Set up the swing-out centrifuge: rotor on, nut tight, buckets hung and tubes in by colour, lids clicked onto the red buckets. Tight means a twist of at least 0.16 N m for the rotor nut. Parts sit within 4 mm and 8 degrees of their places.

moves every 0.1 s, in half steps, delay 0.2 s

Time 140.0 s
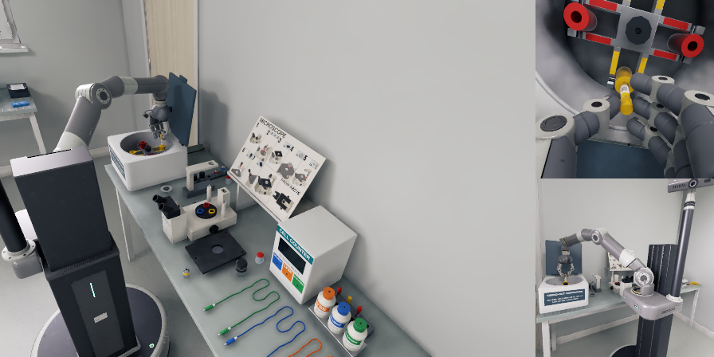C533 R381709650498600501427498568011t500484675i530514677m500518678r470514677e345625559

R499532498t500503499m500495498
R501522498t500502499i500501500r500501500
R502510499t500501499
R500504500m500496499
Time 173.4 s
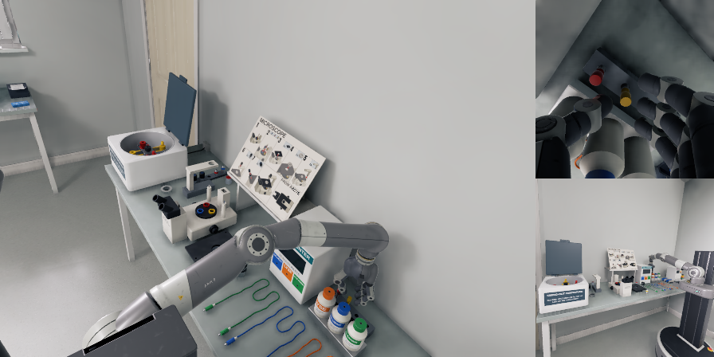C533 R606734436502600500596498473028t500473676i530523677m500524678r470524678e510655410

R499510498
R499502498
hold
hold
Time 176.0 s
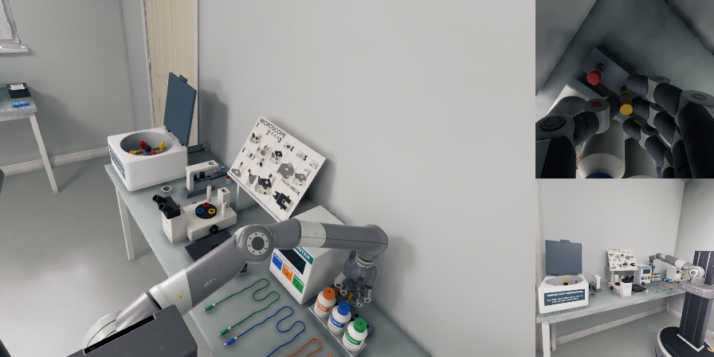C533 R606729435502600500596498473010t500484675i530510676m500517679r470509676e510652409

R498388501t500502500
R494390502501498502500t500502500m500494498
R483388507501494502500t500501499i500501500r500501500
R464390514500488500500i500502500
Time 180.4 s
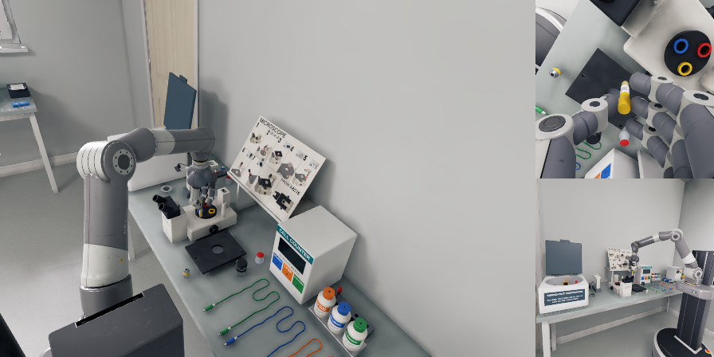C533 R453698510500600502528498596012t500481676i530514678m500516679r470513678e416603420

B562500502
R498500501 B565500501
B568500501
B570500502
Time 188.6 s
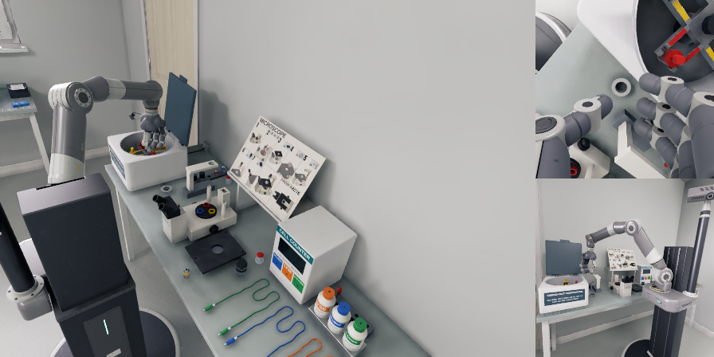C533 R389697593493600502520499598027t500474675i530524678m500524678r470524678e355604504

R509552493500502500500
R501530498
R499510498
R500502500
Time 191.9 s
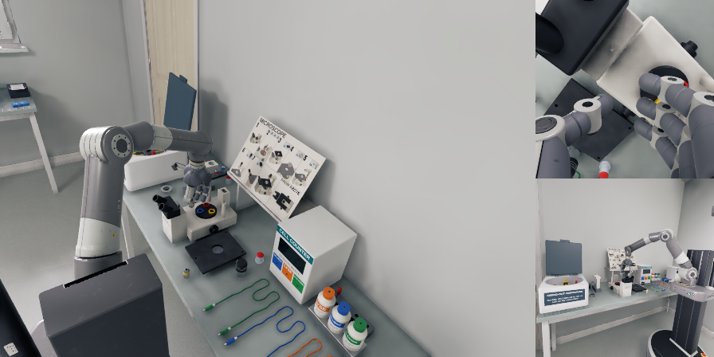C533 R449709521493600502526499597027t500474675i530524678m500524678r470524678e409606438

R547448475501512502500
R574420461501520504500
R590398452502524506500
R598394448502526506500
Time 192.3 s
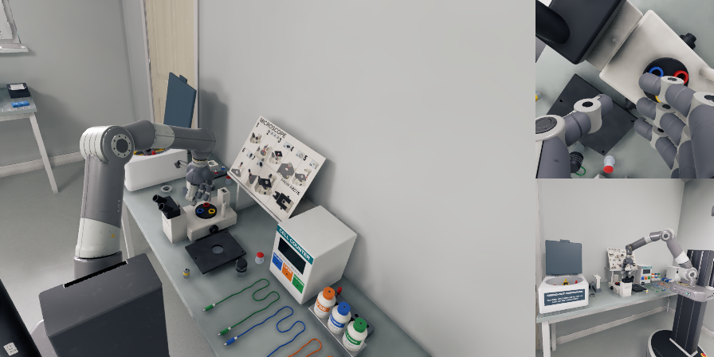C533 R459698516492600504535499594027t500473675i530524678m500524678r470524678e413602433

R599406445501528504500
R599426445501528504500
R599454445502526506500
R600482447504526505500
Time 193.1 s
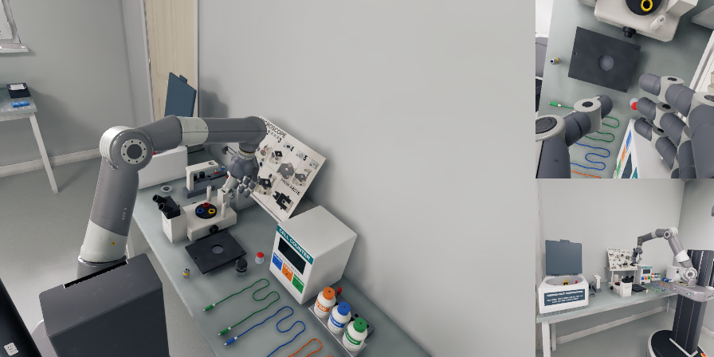C533 R502675492488598513569499572027t500473675i530524678m500524678r470524678e430599426

R600500447505528503500e546520514
R600500447504528501500
R597500446504526501500
R599500445504526501500
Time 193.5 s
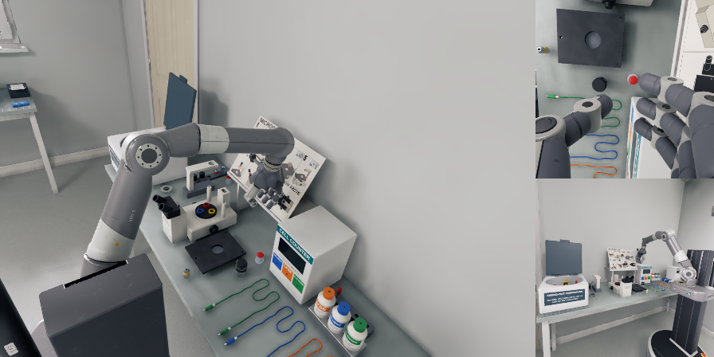C533 R521675482488598517581499558027t500473675i530524678m500524678r470524678e442603429

R599500445504528501500
R597500446507528502500
R597502446506528500500
R599500445506528500500
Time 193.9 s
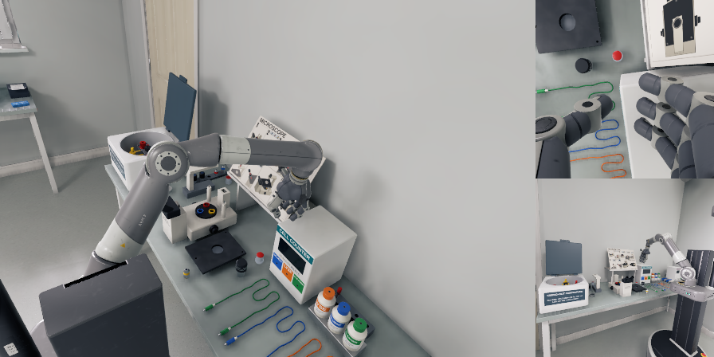C533 R543675470491597522592499540027t500473675i530524678m500524678r470524678e456609429

R598500448506526500500
R597500446506526498500
R597500446506528498500
R597502446506528498500
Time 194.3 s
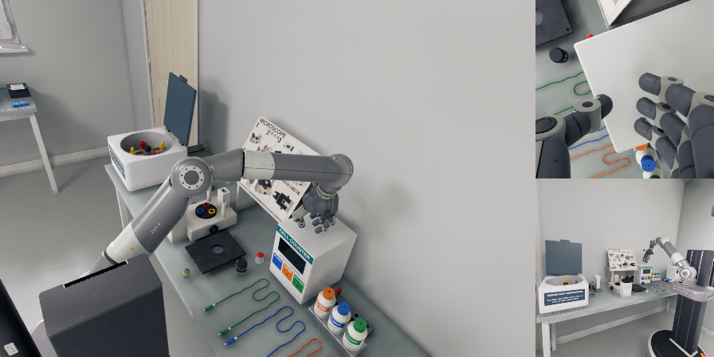C533 R568675457495596529598499518027t500473675i530524678m500524678r470524678e473618424

R600516447506528498500
R598534448506528498500
R594562449508526498500
R587584453508524498500
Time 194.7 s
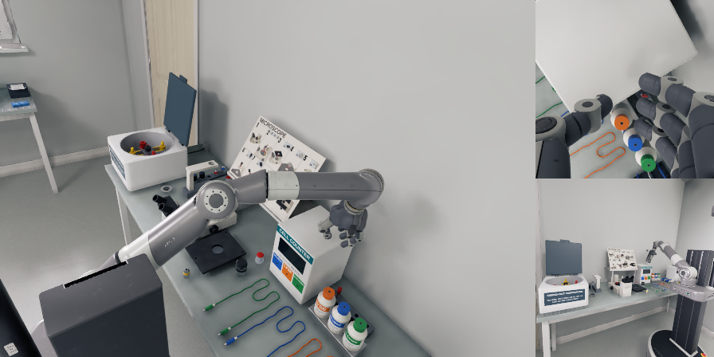C533 R589679445502595532600499497027t500473675i530524678m500524678r470524678e492632414

R566596467505518496500
R541600482503512497500e513536511
R515600496
R504600501
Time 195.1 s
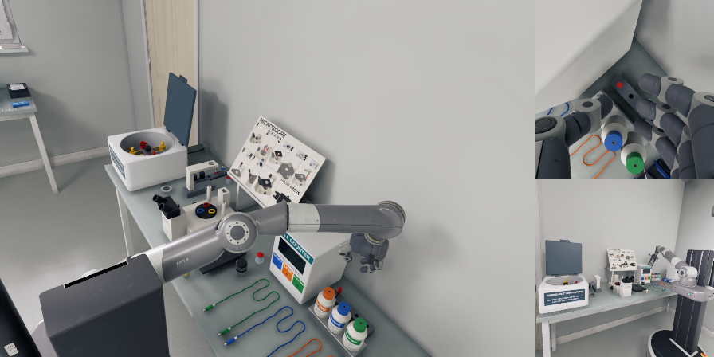C533 R604699437506593535599499483027t500474675i530524678m500524678r470524678e501645409

R499594502
R499582502
R500554500
R500528500
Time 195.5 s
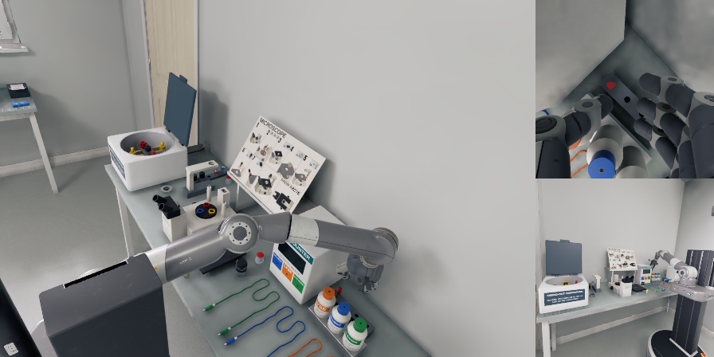C533 R604720438507593535599499483027t500474675i530524678m500524678r470524678e501649414

R498510501
R498502501
hold
hold
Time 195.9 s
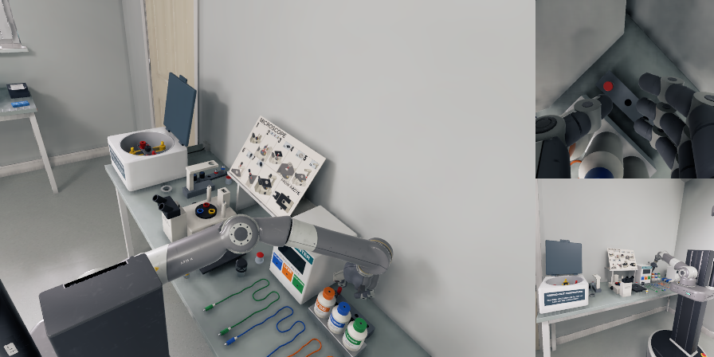C533 R604724438508593535598499483027t500473675i530524678m500524678r470524678e501650415

R497504503
R491514507
R480530512
R474544518
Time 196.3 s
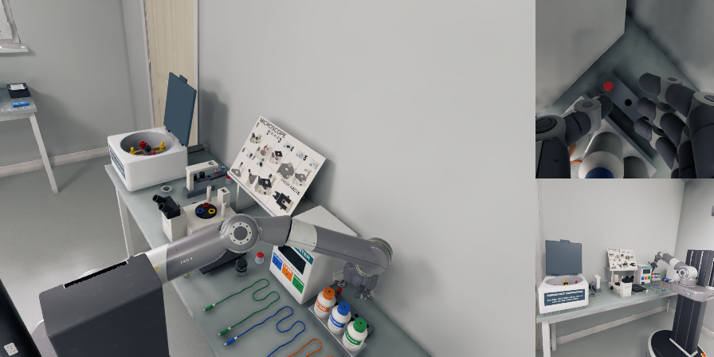C533 R604725438508593535598499483027t500474675i530524678m500524678r470524678e500649416

R477552521
R485552521
R492538515
R498520509
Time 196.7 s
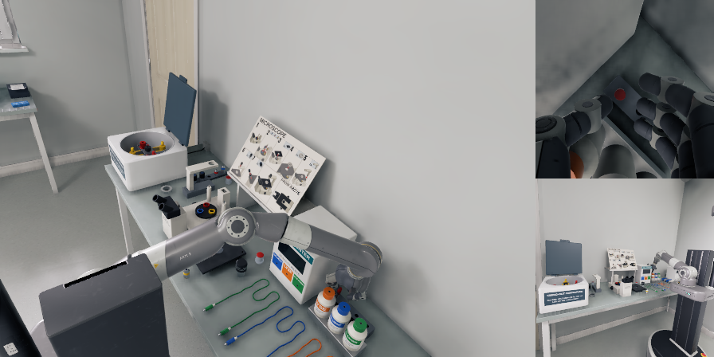C533 R599736442508593535598499483027t500473675i530524678m500524678r470524678e497649421

hold
R499502498
Rt500503500i500496500m500496500r500497500
Rt500509500i500495500m500495500r500496500
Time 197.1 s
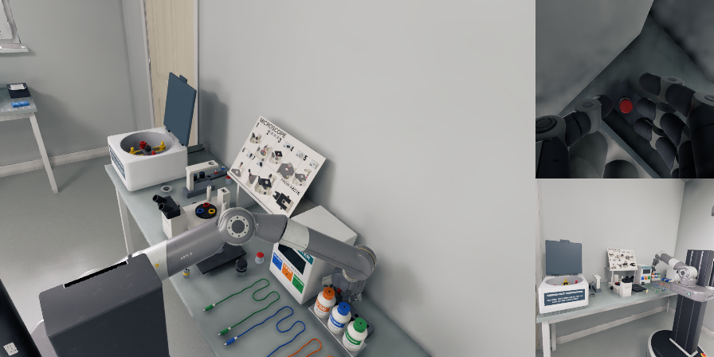C533 R599738443508593535598499483027t500473675i530524678m500524678r470524678e498650422

Rt500504500m500495500
Rt500504500i500495500m500495500r500496500
Rt500504500i500495500m500495500r500496500
Rr500496500
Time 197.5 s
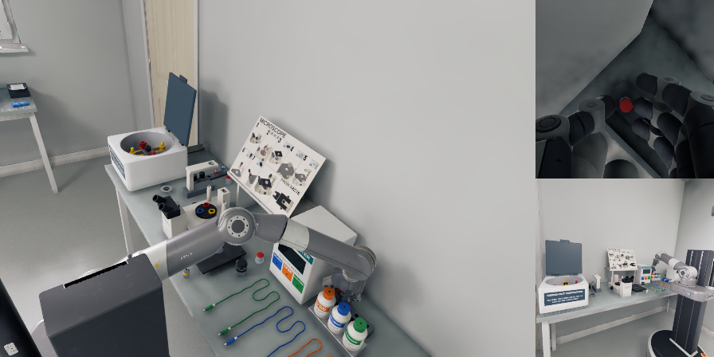C533 R599738443508593535598498483017t500479676i530519678m500519678r470520678e497650422

Rt500500501i500499500m500499500r500501500
Rt500502499i500499499m500498499r500500499
Rt500506497i500498499m500496498r500498499
Rt500508496i500497499m500495498r500497499
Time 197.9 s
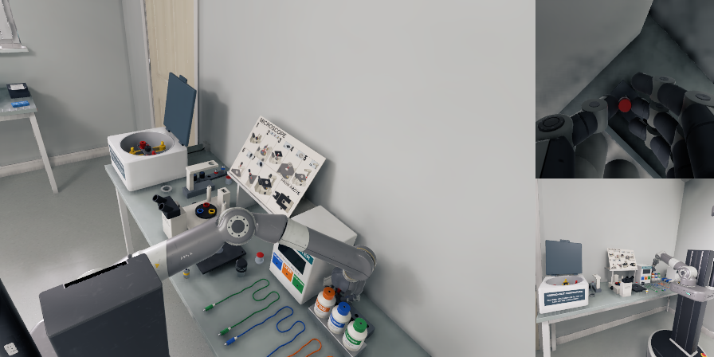C533 R599738443508593535598498483013t500481676i530516678m500517678r470518678e497650422

hold
Ri500497499m500494498r500497500
Rt500506498m500493498r500498500
hold
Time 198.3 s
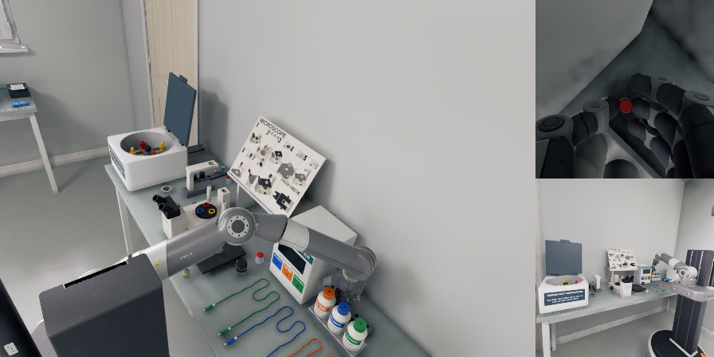C533 R599738443508593535598498483011t500483674i530513677m500517678r470515677e497650422

hold
R500492500t500510496i500497499m500490497r500497499
R500482500t500512495i500496498m500489496r500496498
R499462498i500496499m500488496e490488503
R496444495t500510496
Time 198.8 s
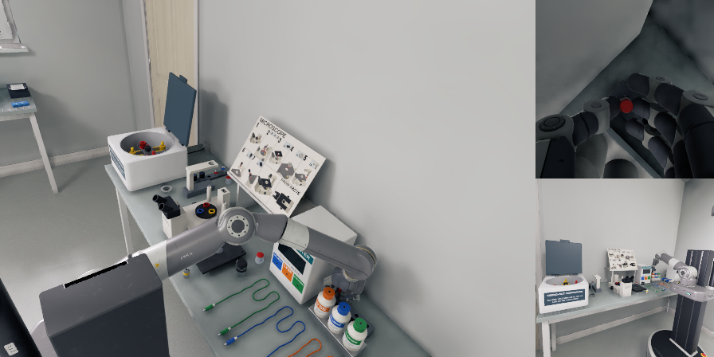C533 R599737443508593535598498483010t500485674i530510675m500518678r470512676e497649422

R495428489i500500501r500499501
R497418480t500508497r500500501
R495412476t500507498
R495408483t500505498i500501500m500490496r500501500
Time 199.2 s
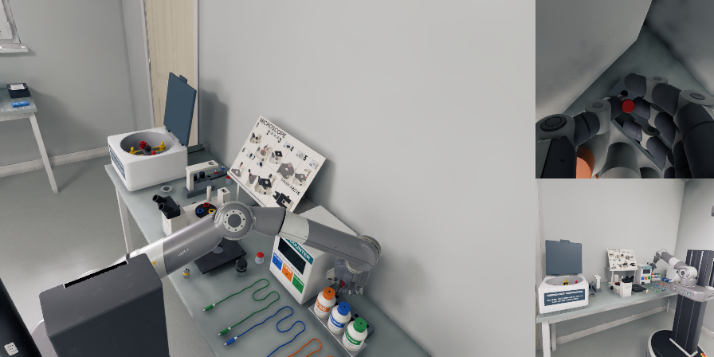C533 R598722441508593535598498482009t500485674i530508676m500518679r470510676e495643421

R497402490t500504499m500490497r500502501
R499398496t500503499i500502501m500491497
R499394498t500502500i500502501r500502501
R496392501i500502501m500492498
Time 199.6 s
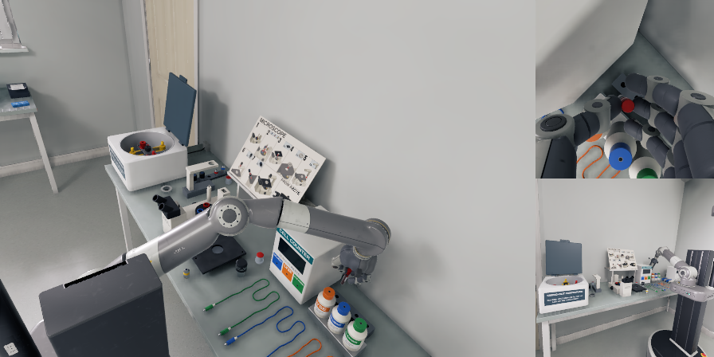C533 R598700438508593535598498483010t500485675i530509676m500518679r470511676e493636416

R483392507500498500500t500502500i500502501r500502501
R465390516500496500500t500501500m500493498
R437394528500494500500t500501500i500502501m500494498r500502501e455450517
R413404539500492500500t500500499i500502500m500495498r500502500e431432534
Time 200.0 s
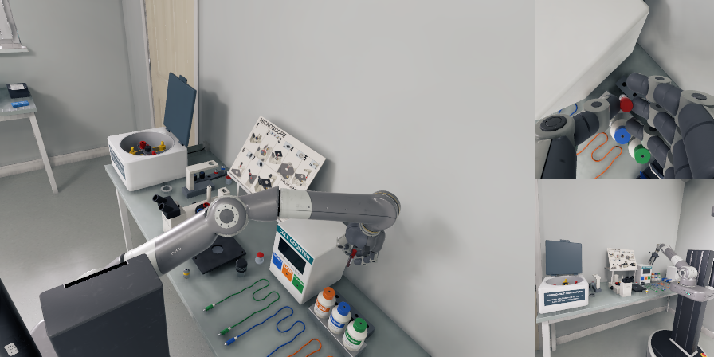C533 R594676440508593535599498484011t500483676i530511677m500517679r470513677e491630412

R401432546499488502500i500502500r500502500
R398458545499488502500t500501499m500496498r500502500
R400484544501488502500t500502499m500496498r500501500
R396496545501488502500t500506498i500499499m500494498r500499499
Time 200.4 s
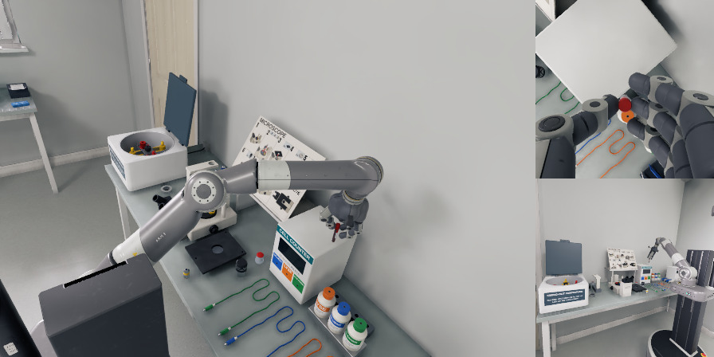C533 R571660450505593536600498492012t500481676i530513677m500516678r470516678e473615419

R396502545498490501500t500509497i500497499m500493498r500496499
R400502544498490501500t500511496i500496499m500491497r500495499
R398500545499488502500i500496499
R400500542499488502500t500508497r500499499
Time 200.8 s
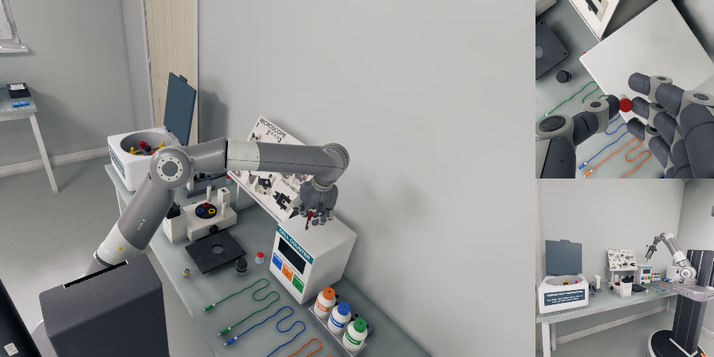C533 R549660460503593536600497500010t500484675i530510676m500517679r470512676e452602420

R400500542499490502500t500505498i500500501m500491497r500501500e426468481
R400504544499490502500t500503500i500502501m500492498r500502501
R400520544498488501500t500502500r500502501
R400542544500488500500t500501500i500502501m500493498r500502501
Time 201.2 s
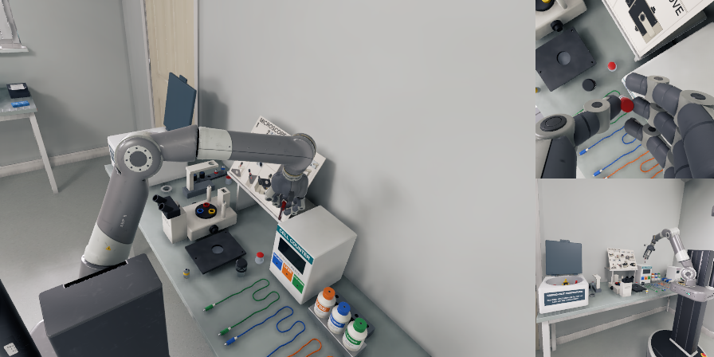C533 R526661469499593536600498508011t500484675i530510677m500518679r470512677e435594415

R400566544501490502500i500502501r500502501
R402586544501490502500t500501500m500495498r500502501
R409596540500490500500i500502500
R420594533500492500500t500501499r500502500
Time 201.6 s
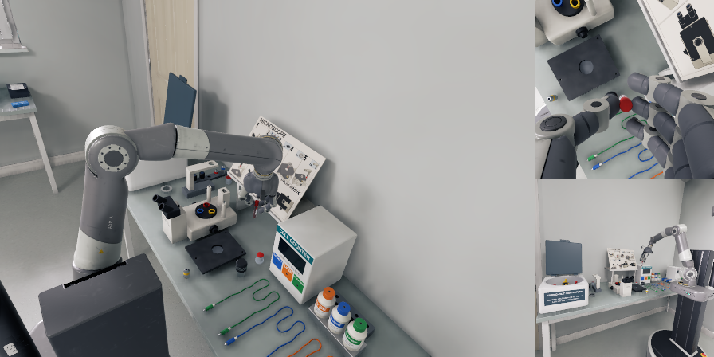C533 R505677479496593536599498516011t500482676i530512678m500517679r470514678e425590407

R446588523500494500500t500501499
R472578512m500496499
R491552505
R498526499t500504499i500499500m500495499r500499500
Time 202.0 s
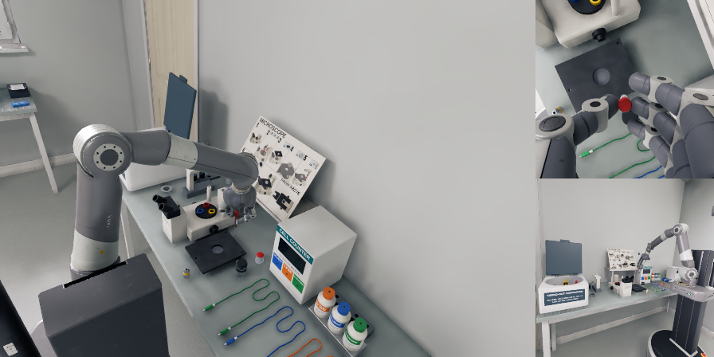C533 R495694483495593535598498519012t500481676i530513678m500516679r470516678e422591409

Rt500506498m500494498r500498500
R500502500
Rt500504499
Rt500503499m500495498
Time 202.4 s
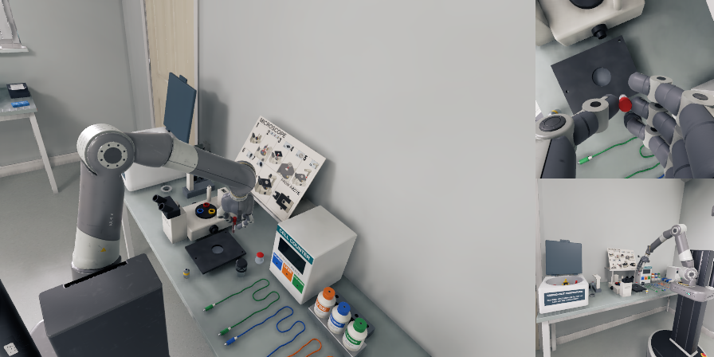C533 R494698483495593536598498519011t500482676i530513677m500516679r470514678e422591411

Rt500502499i500501500r500501500
Rt500501499m500496498 B504500500
B511500500
B519500500
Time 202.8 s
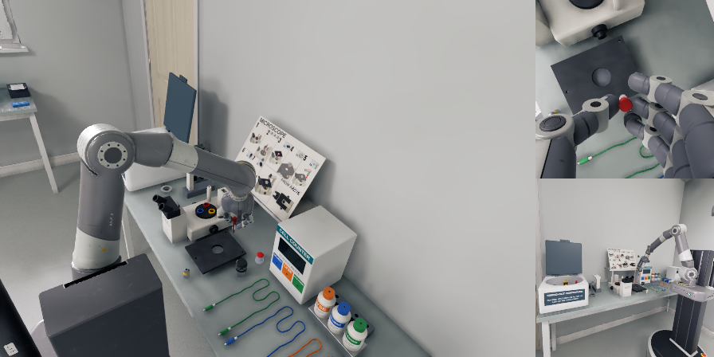C533 R494698484495593536598498519012t500482676i530513678m500516679r470515678e422591411

Rt500504499i500499500m500495498r500499500 B527500500
Rt500507498i500497499m500493498r500498499 B534500501
Rt500508498r500497499 B540500501
B546500501
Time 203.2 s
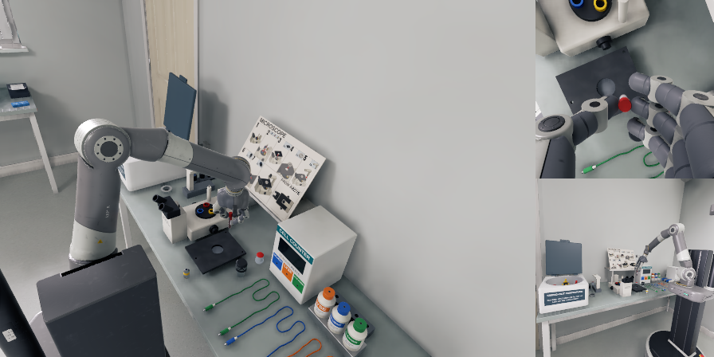C533 R487698492495593536598498519011t500482676i530512677m500516679r470514677e415591420

Rt500505499r500499500 B552500501
Rt500502499i500501500m500493497r500501500 B558500501
Ri500502501m500494498r500502501 B562500501
Rt500501500 B565500502
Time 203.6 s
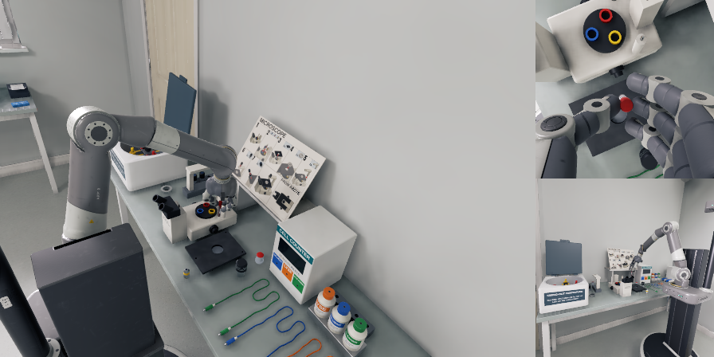C533 R474698511495593536598498520011t500483676i530511677m500517679r470512677e402591438

Rt500501500i500502501r500502501 B568500502
Rm500495499 B570500502
B570500501
Rt500501499m500496499r500501500 B570500501
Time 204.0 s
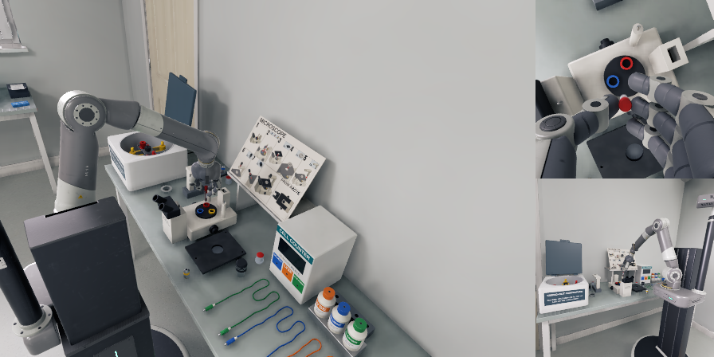C533 R453698538495593536598498520012t500482676i530513678m500517679r470515678e383591462

Ri500501500 B570500501
B568500502
Rr500501500 B565500502
Rt500503499m500496498 B562500501
